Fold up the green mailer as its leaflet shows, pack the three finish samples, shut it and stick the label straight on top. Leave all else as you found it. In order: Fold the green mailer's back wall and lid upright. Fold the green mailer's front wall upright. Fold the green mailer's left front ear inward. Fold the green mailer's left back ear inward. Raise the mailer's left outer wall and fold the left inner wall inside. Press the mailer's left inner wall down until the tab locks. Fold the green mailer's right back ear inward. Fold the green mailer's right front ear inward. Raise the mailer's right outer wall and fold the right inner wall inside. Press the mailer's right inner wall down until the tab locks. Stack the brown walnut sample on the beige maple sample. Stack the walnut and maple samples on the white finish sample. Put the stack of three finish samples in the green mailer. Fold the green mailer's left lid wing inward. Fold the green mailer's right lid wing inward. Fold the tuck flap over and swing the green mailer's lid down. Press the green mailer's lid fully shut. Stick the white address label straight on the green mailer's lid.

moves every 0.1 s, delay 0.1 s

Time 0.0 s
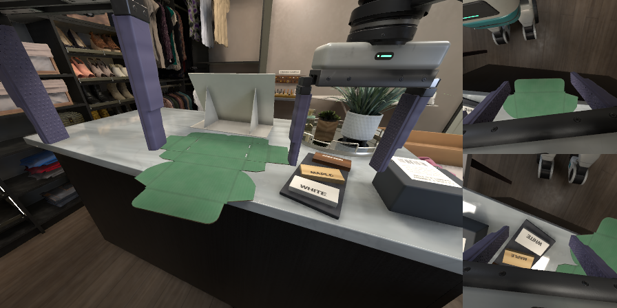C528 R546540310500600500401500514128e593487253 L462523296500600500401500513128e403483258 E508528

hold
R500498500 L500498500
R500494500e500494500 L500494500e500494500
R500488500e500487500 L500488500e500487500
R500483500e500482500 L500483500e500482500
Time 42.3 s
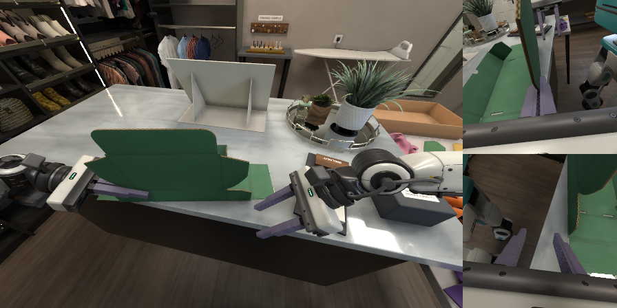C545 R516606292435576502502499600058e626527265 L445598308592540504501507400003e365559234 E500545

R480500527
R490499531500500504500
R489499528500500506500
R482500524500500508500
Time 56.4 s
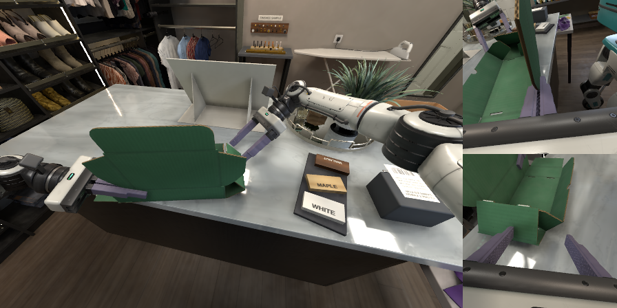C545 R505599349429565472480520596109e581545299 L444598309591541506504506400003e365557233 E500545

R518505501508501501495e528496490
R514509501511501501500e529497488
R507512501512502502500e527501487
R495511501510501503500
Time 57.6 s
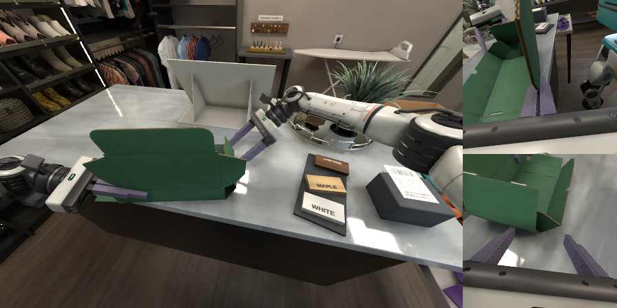C545 R501602349429567478478509597104e584545299 L444599309591540506503507400003e365557233 E500545

hold
R498500500500499500500
R493499499501493499500
R489498496501488499493
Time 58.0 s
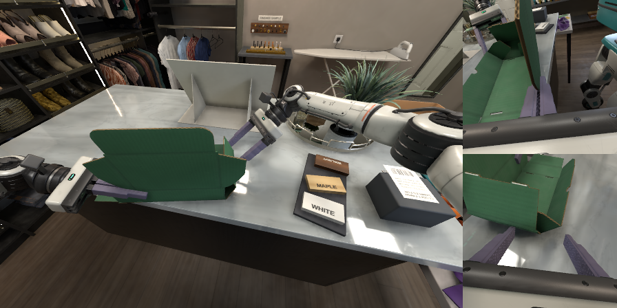C545 R501602349429567477478509597104e583545299 L444599309591541506503507400003e365557233 E500545

R490498490500489499500
R495499484500493499483
R499499480500495499500
R499499479499496500496
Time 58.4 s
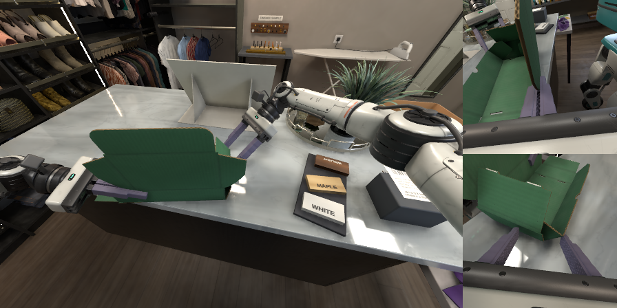C545 R498601345434568468464509593087e576545300 L444599308591541505503506400003e365558233 E500545

R495499484498502500500
R492498490496507501500
R493498494497506501500
hold
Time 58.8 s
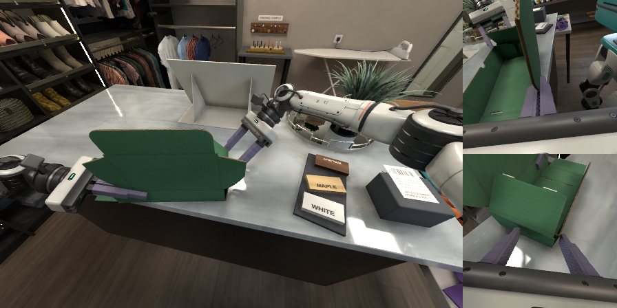C545 R496601339433567468466511593084e583544299 L443599308591541505502506400003e365558233 E500545

hold
hold
R498498498493501500504
R498496496487503500508
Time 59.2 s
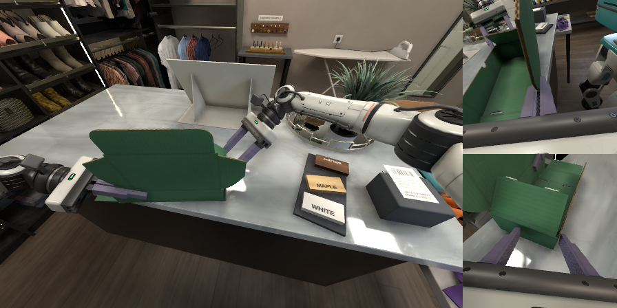C545 R496600338433567469468512594083e584544298 L443599308591541505502506400003e365558233 E500545

R497496496485504500500
R497495496485505500511
R495495497486507500500 L501502501
R494494497487508500503
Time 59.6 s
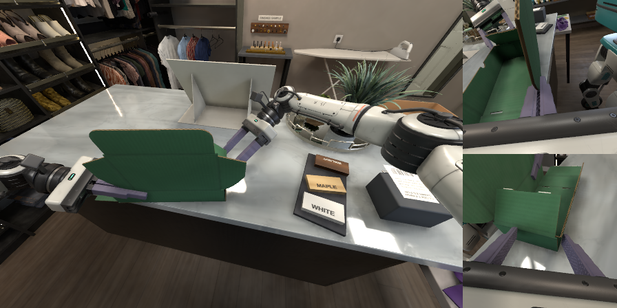C545 R495598337430560460474530592095e579546300 L444599308591541504502506400003e365558233 E500545

R491493497488510500500
R490493498489510500500e506498498
R492495498493506501500
hold
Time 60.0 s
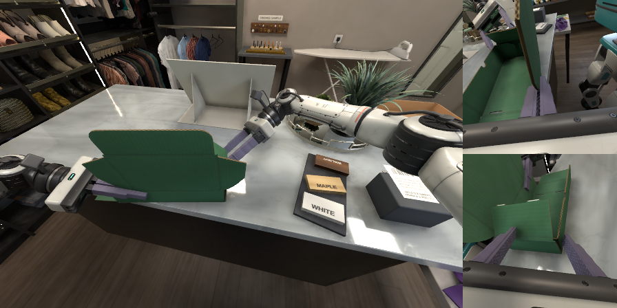C545 R493596337425554462488546588099e581546299 L443599308591541504502506400003e365558233 E500545

hold
hold
R490498498502503497495
R483497498504505492490
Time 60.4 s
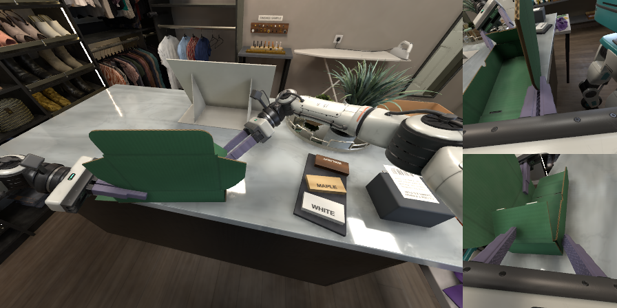C545 R492595337424554463490547588098e582546299 L443599308591541504502506400003e365558233 E500545

R484498499507502488500
R487501499509498486488
R490503498510497486500
R491505496512496487500
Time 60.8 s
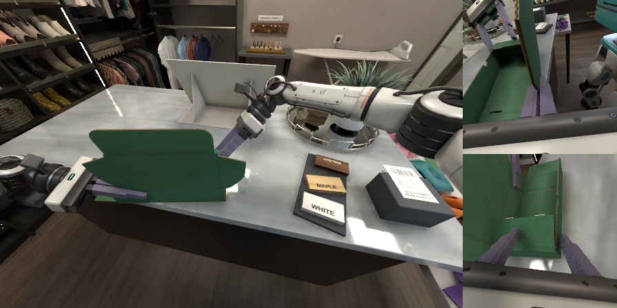C545 R487594337435571472500537593087e580537300 L443599308591541504502506400003e365558233 E500545

R494507496513496487500
R496509497513497487500
R498509498512499487500e486474497
R501510501511502487508
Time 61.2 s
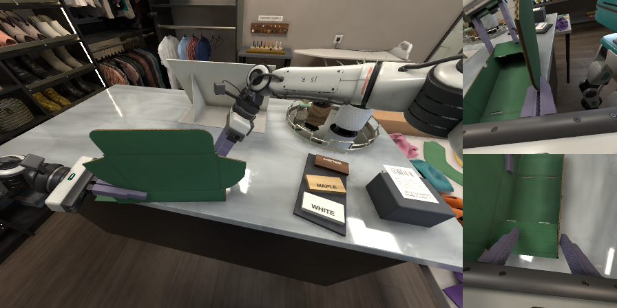C545 R486596336452586485502518598087e576526300 L443599308591541504502506400003e365558233 E500545

R505510505508507487500
R509510509505512488512
R511511508502515489500
R512510505499516491516
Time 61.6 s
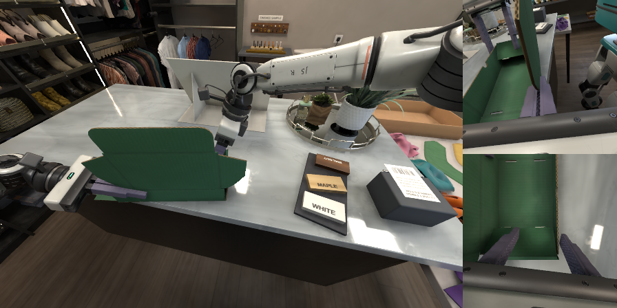C545 R488598338467594499517507598090e569515298 L444598308591541505502506400003e365557233 E500545

R512509503497517493500
R512509502496517494500
R511508501496517494500
R509506500497518494494
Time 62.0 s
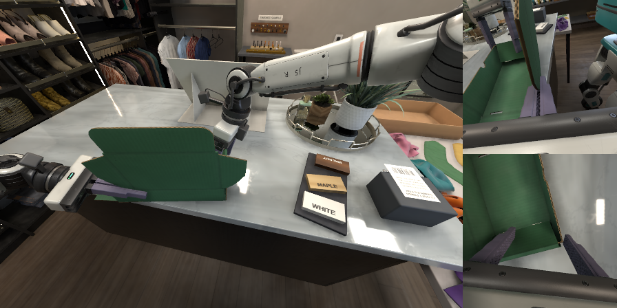C545 R492601338476597500542510590103e566512297 L444598308591541505502506400003e365557233 E500545

R507505498497518495500
R505505496497518495489
R505504495497518495500e489490496
R506504495498518495493e492492497
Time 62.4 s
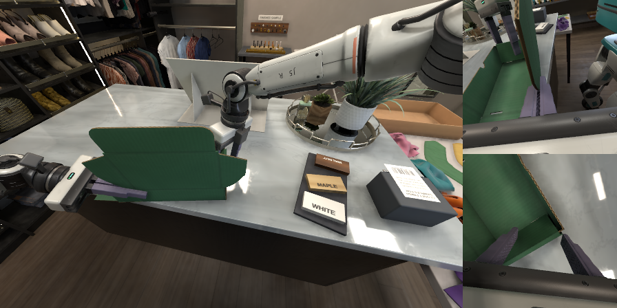C545 R495603337484599501566510574092e562509296 L444598308591541505503507400003e365557233 E500545

R504504494498517496500
R504504493497517496487
R501504492498518496500e491497498
R499504493499518495488e492499499
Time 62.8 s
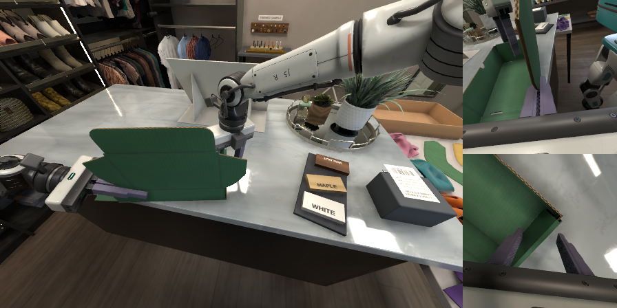C545 R496605334490599501585508553072e559506294 L444598308591541505503507400003e365557233 E500545

R498504492498518496500
R498503493498518496487e491499499
R498504494499518496500e490499498
R497504495500519497487e491501499
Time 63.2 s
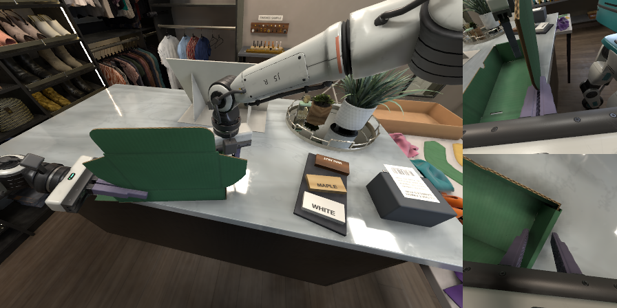C545 R496606331496600500596504527048e555506294 L444598308591541505503507400003e365557233 E500545

R496505495500519497500e493504501
R497505496499517498481e496506503
R499502498499510499500e500504502
R503500499
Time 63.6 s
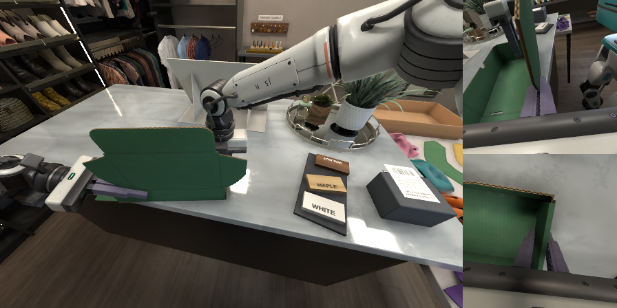C545 R495608329500600500600500501020e552507294 L444598308591541505503507400003e365557233 E500545

R502500499500501499490
R502500500500501499491
R499500500500500500494
R498500500500500500494
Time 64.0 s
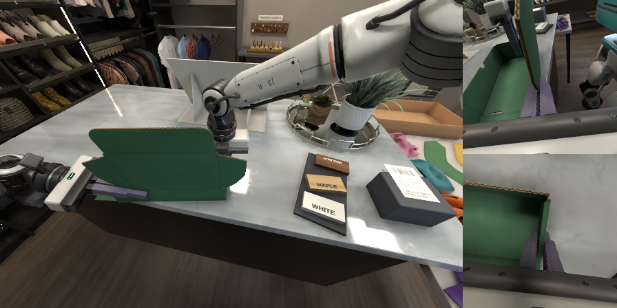C545 R496607329500600501600500500011e553506294 L444598308591541505502507400003e365557233 E500545

R498500500500500500495
R498500500500500500495
R497500500500501500495
hold
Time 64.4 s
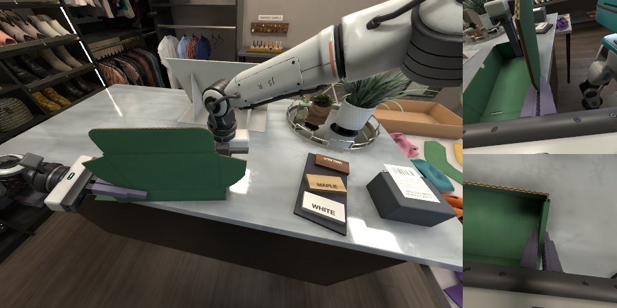C545 R496607329500600501600500500009e553506294 L444598308591541505502507400003e365557233 E500545

hold
hold
hold
hold
R497500500500500500508 L500502501499499500525
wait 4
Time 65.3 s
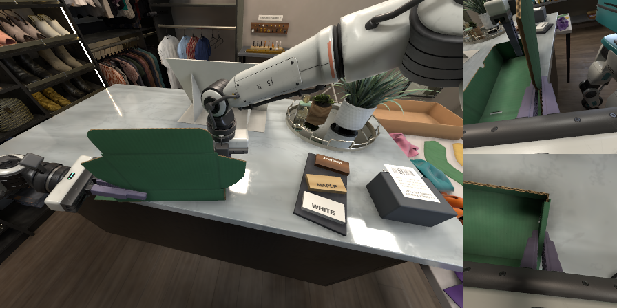C545 R495607329500600501600500500009e553506294 L444598308591541505503506400019e365558233 E500545

R500500501
R501501502 L488494500500500500505
R502502503 L465485500499501500500
R502502504500499500500 L452480504498502501500
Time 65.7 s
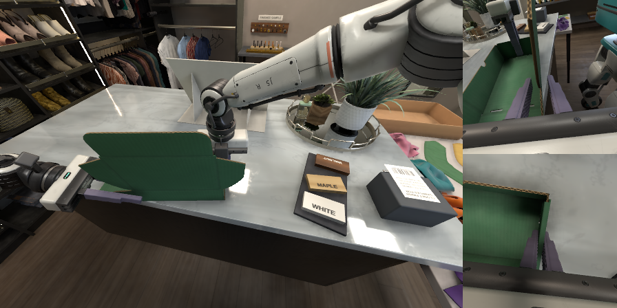C545 R495607329500600501600500500009e553506294 L440597308591541505503506400033e365556233 E500545

L452479510498503501500
L465484520498505503490
L486493532498507505500
L503499540498507507485
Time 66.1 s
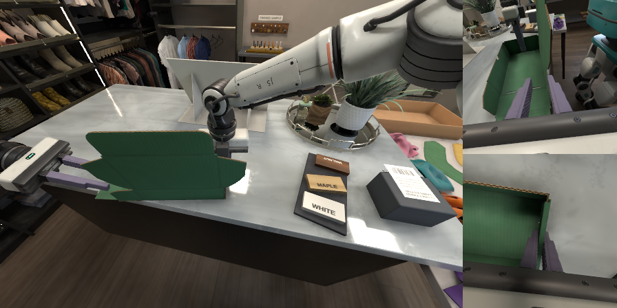C545 R496607330500600501600500501009e553507295 L422589315590544499497503400033e366559238 E500545

L523500536499509508500
L541498528500511508497
L551498522501511507500
L555497517502510507497
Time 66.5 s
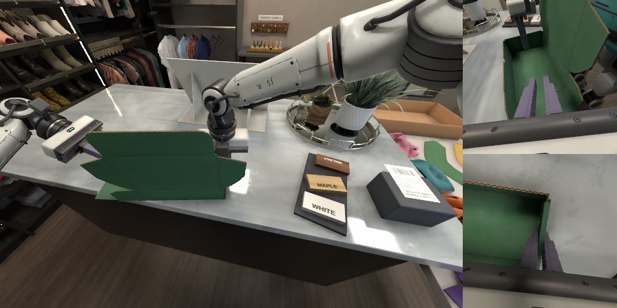C545 R496607330500600501600500501009e553507294 L434588329583553485482500402015e378567263 E500545

L555497514502510506500
L555497514502511506497
L555498514502511506500
L555497514502510506500
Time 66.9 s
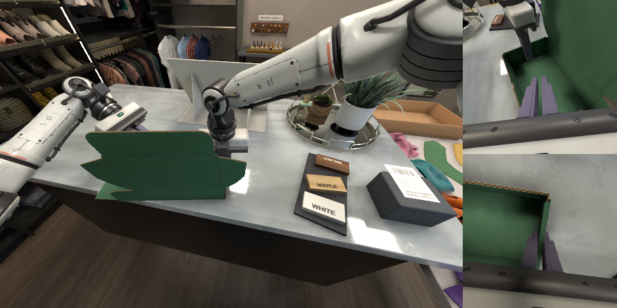C545 R496607330500600501600500501009e553507294 L458587335574561473466500406007e392566280 E500545

L555499512502509505500
L555501510502507504500
L556505507502504502500
L556508503
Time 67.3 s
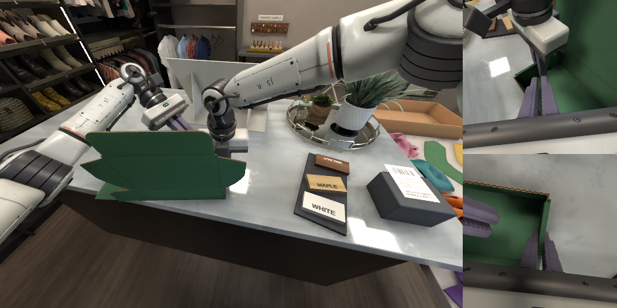C545 R496607330501600501600499501010e553507294 L482587340566567465454500411007e412561294 E500545

L540513499
L516513500
L502512500
L499512500
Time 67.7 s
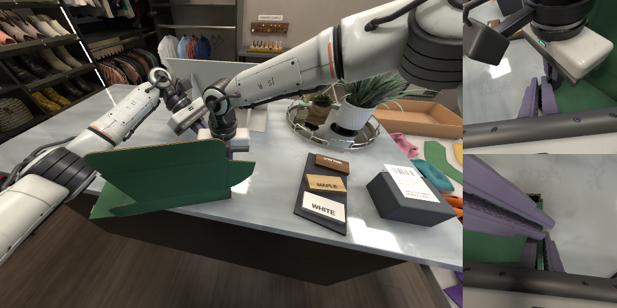C545 R497607330501600501600499503012e554507295 L496590340566567466453501412008e421562297 E500545

L499516500
L499520500
L498523500
L498527500
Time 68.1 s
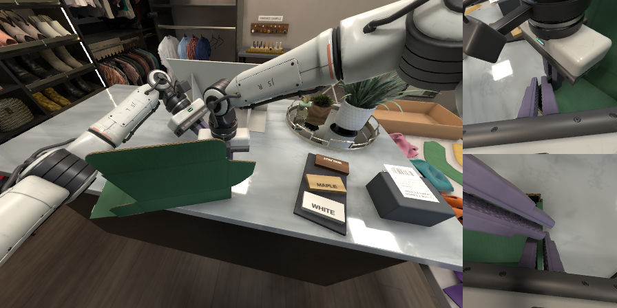C545 R497608331501600501600499503012e554507295 L496591340568565466453502412008e421563297 E500545

L499531500
L499535500
L499538500
L498542500
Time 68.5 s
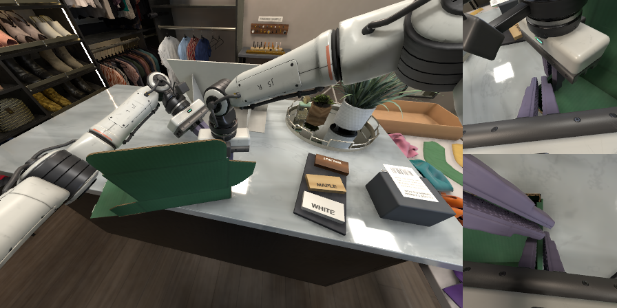C545 R497608331501600501600499503012e554508296 L496591341569564466453504412008e421564297 E500545

R500502503499500500500 L500502503499500500500
hold
hold
L500504500
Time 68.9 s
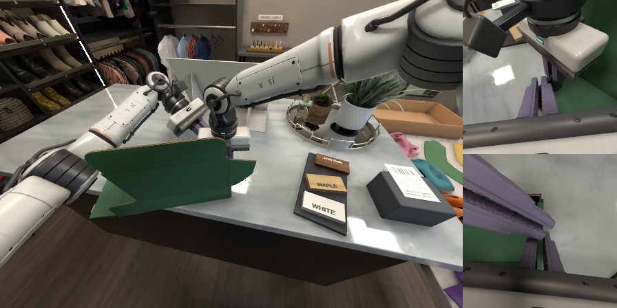C545 R497607330501600500600499504012e554507295 L496590340570562464453503412007e421563296 E500545

hold
hold
Le496497499
Le492491500
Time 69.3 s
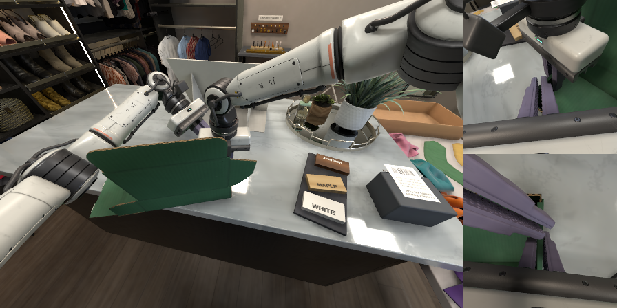C545 R497607331500600500600500504012e554508295 L496590341569563465453503412007e421563296 E500545

Le489485501
Le489483501
Le490482501
R501502501 Le491483500
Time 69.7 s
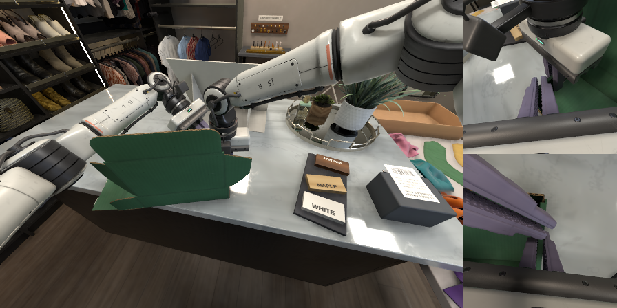C545 R496608331501600500600499504011e554508295 L496591341570563465453503412007e418558297 E500545

Le492481500
Le494481500
Le496479501
Le497481500
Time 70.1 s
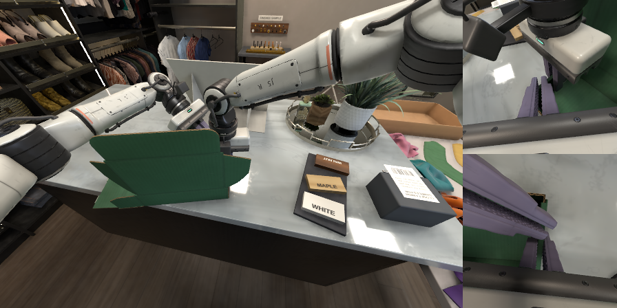C545 R496608331500600500600500504010e554508295 L496591341570563465453503412007e415550298 E500545

Le500481502
Le500479501
Re500501500 Le501480501
Le504480501
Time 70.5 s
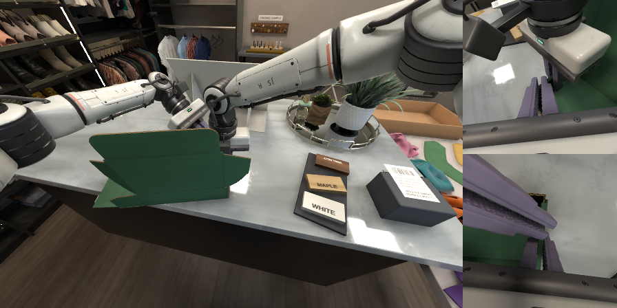C545 R496607331500600500600500504010e554508295 L496591341570562465453503412007e415541298 E500545

Le504482500
Le506481500
Le506484500
hold
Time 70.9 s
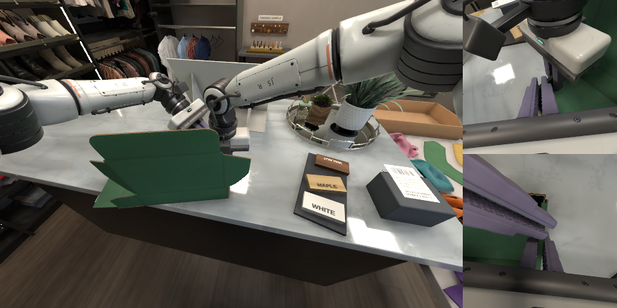C545 R496607331501600500600499504010e554508295 L496590341570563465453504412007e417533299 E500545

hold
hold
R501502501500501500490 L499501500500500501500
L499500500
L499499500
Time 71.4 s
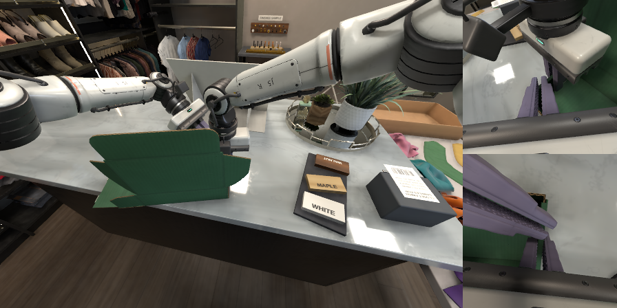C545 R496608331500600500600500504010e554508295 L496591341569563465453503412007e418531299 E500545

L499497501
L499498501
hold
hold
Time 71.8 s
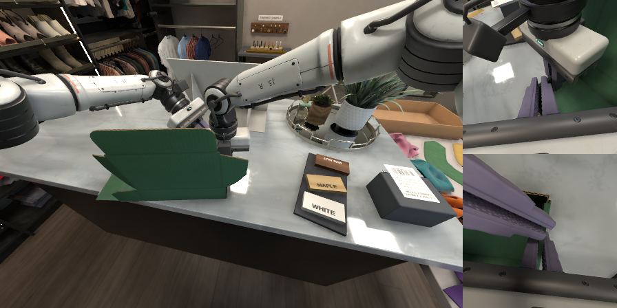C545 R496608331500600500600500503009e554508295 L496590341569563465453503412007e417530298 E500545

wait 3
R501502501500500499508 L500500501500499501500
L500499502500498503500
L499499503500498504500
R501503500 L499500503499498504500
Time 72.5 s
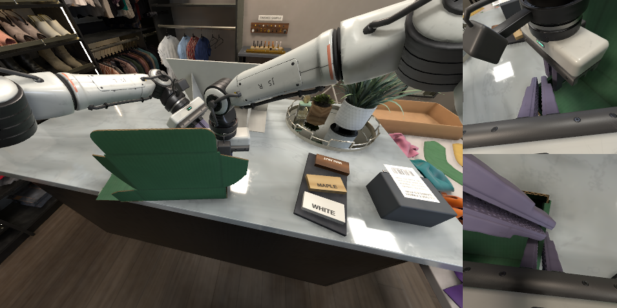C545 R496608331500600500600500503009e554508295 L496590341568565466454502411007e417529298 E500545

L500504503
L500509501
L500510500
L500511500
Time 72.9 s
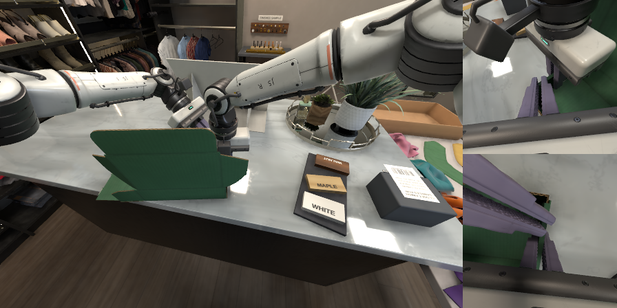C545 R496608331500600500600500503009e554508295 L496591342567567467456500410007e418529299 E500545

L500514500500500501500
L500517500
R501503500 L500521500e503505501
L500524500e505505502
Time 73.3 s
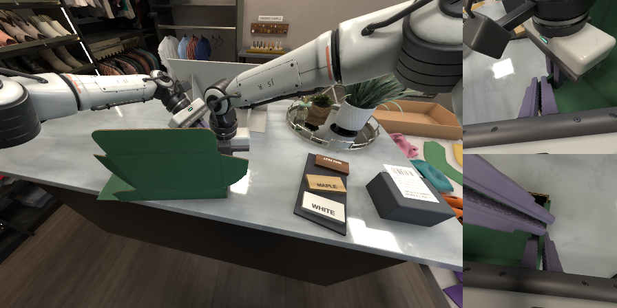C545 R497608331501600500600499503010e554508296 L496591342568566467456501410007e418530299 E500545

L500528500
L500531500
L499535500
L499538500
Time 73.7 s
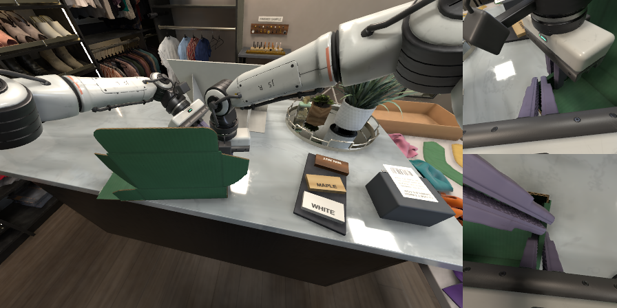C545 R497608332500600501600500503010e554509296 L496592343570564467456503410006e419531300 E500545

R501502503499500500500 L501502503499500500500
L501502503
hold
hold
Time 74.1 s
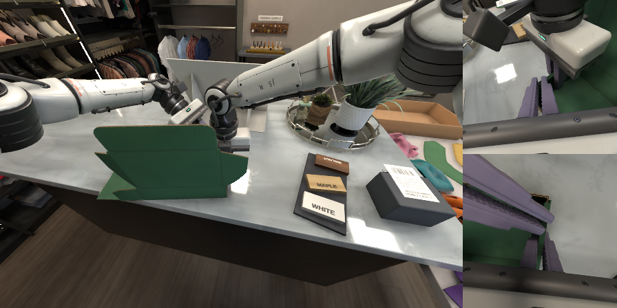C545 R497608331500600500600500503010e554508295 L496591343571562467456503410007e418532299 E500545

hold
L500497500500500505500
L497492500500500508500
L482490500500500506500
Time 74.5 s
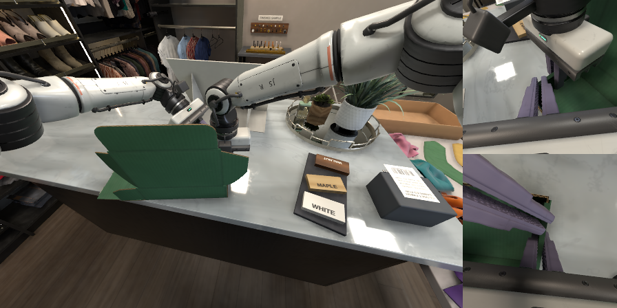C545 R497608331500600500600500503010e554508295 L496591343569564467456502410007e419530299 E500545

L466493499e482489491
L458496499e477494490
L458496499e479497491
L459496499500500500500
